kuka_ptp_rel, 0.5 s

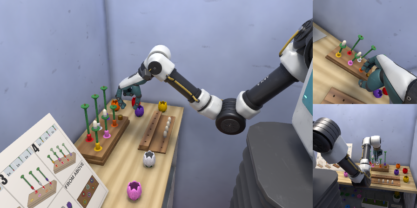R joints 24 14 104 13 -90 5, 539 -300 161, 2 1 -100, 100 -2 2, 30, tips 15 24 125, 24 69 126, 6 70 125, -10 40 66, -21 39 59. Torso joints 418. Base. Camera 292 452 597, 16 -86 -48, -98 -20 3

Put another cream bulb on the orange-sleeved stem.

PTP_REL {A1 -23.53, A2 19.28, A3 11.52, A4 12.32, A5 14.61, A6 10.86}
